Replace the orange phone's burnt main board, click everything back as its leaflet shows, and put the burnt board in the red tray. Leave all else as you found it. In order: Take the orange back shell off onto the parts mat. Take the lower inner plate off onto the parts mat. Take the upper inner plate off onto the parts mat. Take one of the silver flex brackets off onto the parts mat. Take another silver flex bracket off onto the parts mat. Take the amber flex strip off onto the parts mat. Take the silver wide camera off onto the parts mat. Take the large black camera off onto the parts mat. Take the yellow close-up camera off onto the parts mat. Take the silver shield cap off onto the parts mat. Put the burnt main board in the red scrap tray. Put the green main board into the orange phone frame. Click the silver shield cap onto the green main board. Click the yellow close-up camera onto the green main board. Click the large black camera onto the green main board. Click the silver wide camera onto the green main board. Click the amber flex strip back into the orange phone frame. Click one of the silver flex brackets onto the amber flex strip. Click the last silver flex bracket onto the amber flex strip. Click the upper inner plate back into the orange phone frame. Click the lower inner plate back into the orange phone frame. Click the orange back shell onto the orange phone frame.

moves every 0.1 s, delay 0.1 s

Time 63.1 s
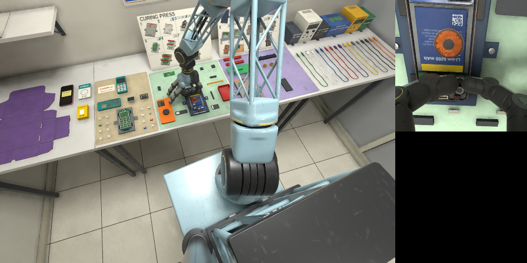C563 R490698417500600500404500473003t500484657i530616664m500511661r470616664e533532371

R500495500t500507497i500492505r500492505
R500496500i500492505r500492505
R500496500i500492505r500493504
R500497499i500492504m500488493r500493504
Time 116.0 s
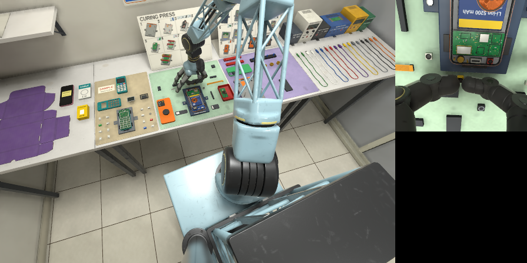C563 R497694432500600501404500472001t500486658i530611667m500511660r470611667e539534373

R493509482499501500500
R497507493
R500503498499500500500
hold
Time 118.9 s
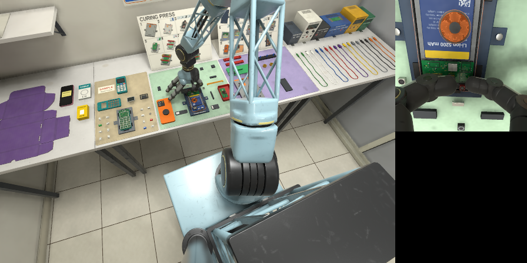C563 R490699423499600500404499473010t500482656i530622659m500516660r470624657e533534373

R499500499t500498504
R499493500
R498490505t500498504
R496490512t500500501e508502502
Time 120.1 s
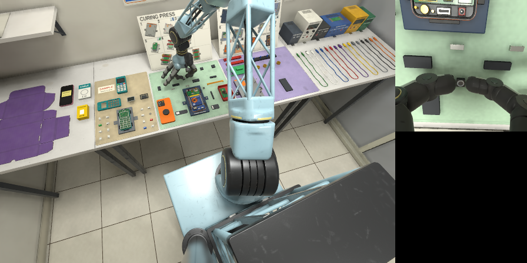C563 R481696448500600499404499473012t500481659i530622659m500516660r470624657e533546383

R499510505
hold
hold
R500499500501500500500
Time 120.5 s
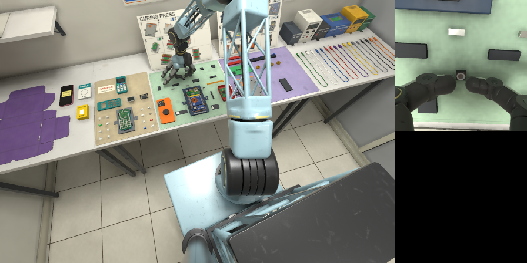C563 R480700452500600499404500473012t500481658i530622659m500516660r470624657e531551386

hold
R499502500t500498500m500502500
R499505500
R499507500
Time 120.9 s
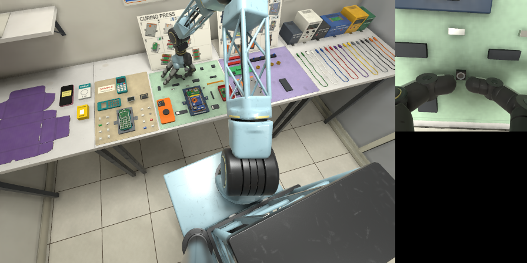C563 R480700452500600500404500473012t500481658i530622659m500517660r470624657e531550386

R500507500t500499499
R500505500
hold
hold
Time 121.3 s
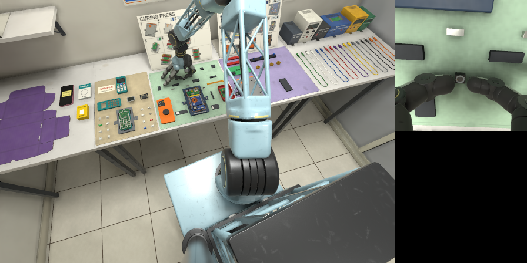C563 R480702452500600500404500473015t500479658i530622659m500518660r470624657e530552387

hold
Rt500502500i500502498m500498499
Rt500505500m500494499
Rt500505500m500495500
Rt500504500m500495500
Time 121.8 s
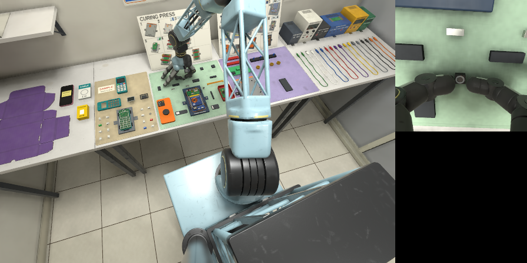C563 R480702452500600500404500473010t500482658i530622660m500515660r470624657e530552387

Rt500501500i500503497m500499500
Rt500500499i500502498m500497498r500498502
Ri500499501r500496503
Rt500502499i500498502m500496498r500495504
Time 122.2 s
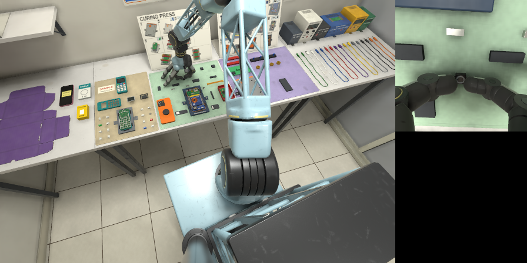C563 R480702452500600500404500473007t500482658i530620661m500513660r470623658e530552387

Ri500498502r500495505
Ri500498502m500497499r500496503
Rr500493505
hold
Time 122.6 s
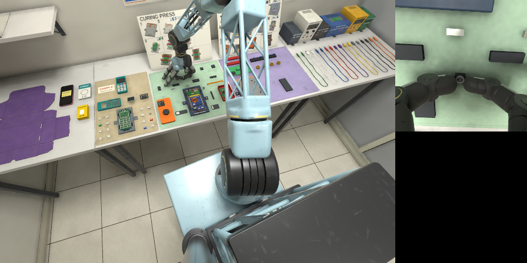C563 R480702452500600500404500473007t500482658i530618663m500513660r470617663e530552387

R500497500500501500500i500499500r500495504
R500490500500504500500
R502483495500513500500i500498502
R504478486500527500500i500495504
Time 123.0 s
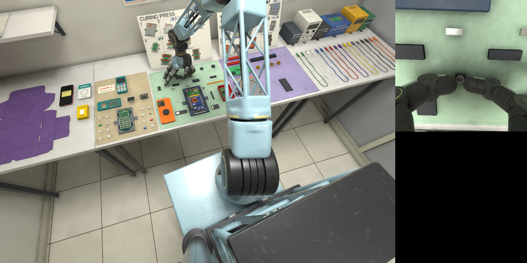C563 R480700452500600500403500476007t500483658i530616664m500513660r470612667e530551386

R508481474500539500500
R511488465500546499500i500499501r500499500
R513495458500549499500
R514499456500551499500
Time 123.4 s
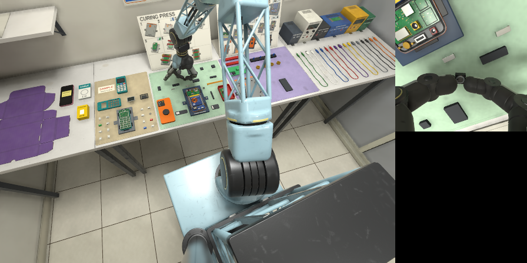C563 R483694441500600500405500531007t500483658i530613667m500513660r470610668e526540377

R514500458500551500500i500503498
R512502463499549500500
R509504471499542500500
R506508482499534500500
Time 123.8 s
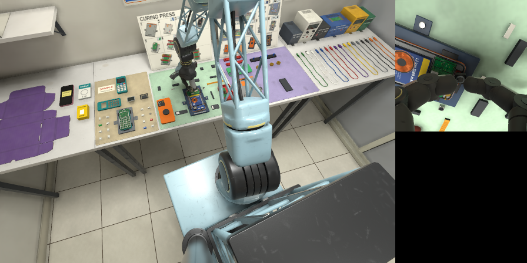C563 R488694425500600500448500585007t500483658i530615665m500513660r470610668e517530367

R503508491500523499500
hold
hold
hold
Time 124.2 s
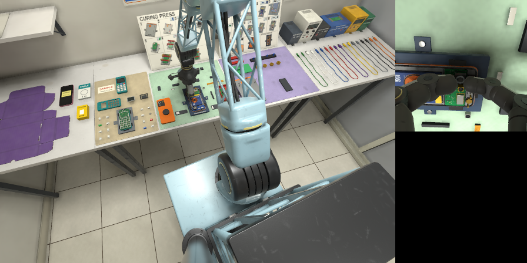C563 R489697422501600500473500596007t500483658i530615665m500513660r470610668e512529365

hold
R500502500m500495498
R501503500t500503498i500499500r500497502
R501503500i500498501m500494497r500495504
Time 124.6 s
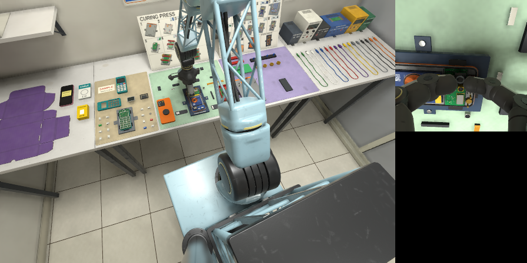C563 R489697422501600500472500596007t500482658i530615665m500513660r470610668e512529365

R500502500i500498501r500494504
R500502500500500501500i500501499r500494504
R500503500i500503498
R500505500r500496502
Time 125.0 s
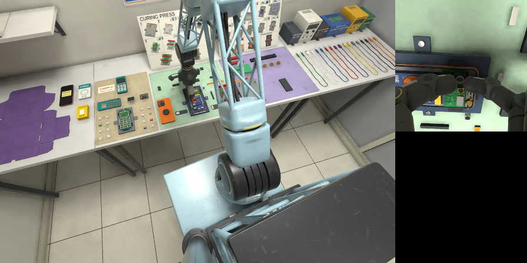C563 R489698422500600500472500596007t500482658i530607671m500513660r470603672e512530365

R500507500
R500507500
R500508499
R500508499
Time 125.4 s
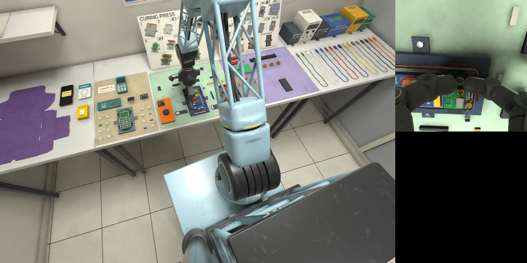C563 R489699422500600500472500596008t500482657i530609670m500513659r470600674e512531366

R500509499
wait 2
R500506499t500503500i500501499m500496500
R500504499t500501500m500498500
R500502499t500499500i500501500m500500501
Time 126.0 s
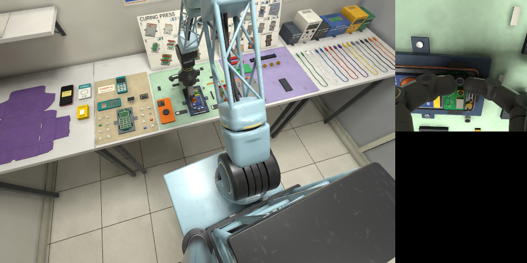C563 R489699422500600500472500596008t500482656i530609670m500513658r470600674e512531367

R501499500m500501500
R504492501t500498500
R510486505t500498500i500501499m500502500
R523485512t500496501i500507495m500505501r500510494
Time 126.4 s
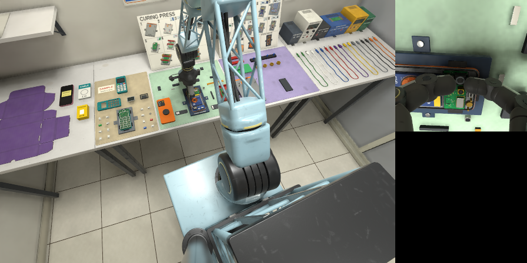C563 R490698422500600500472500596010t500481656i530608670m500514658r470600674e513530366

R537492519t500497501i500511492m500505501r500516490
R546499524i500512491m500504501r500518488
R545504523500501500500i500509493m500503501r500514490
R531511516i500505495r500509493
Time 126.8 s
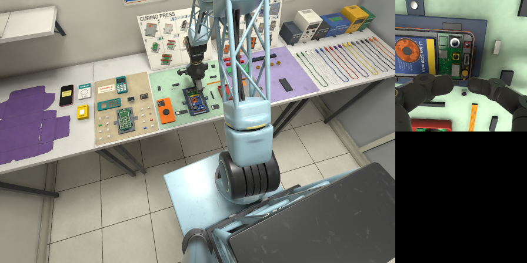C563 R503694429500600500472500596017t500478657i530619662m500519659r470615665e522529366

R517516509i500503497r500505496
R506513503i500504496
Ri500505496r500501498
hold
